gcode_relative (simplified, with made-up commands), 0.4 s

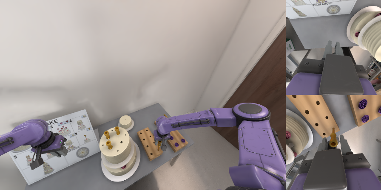R 399 -194 170, 0 0 -100, -9 -100 0, 42. L 402 339 298, 0 0 -100, 0 -100 0, 14. Base. Camera 134 -18 829, 76 -17 -63, -21 -98 0

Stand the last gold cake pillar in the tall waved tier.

T1 G91 G1 X0.0 Y0.1 Z0.2 A0.0 B0.0 C0.0 S0.0
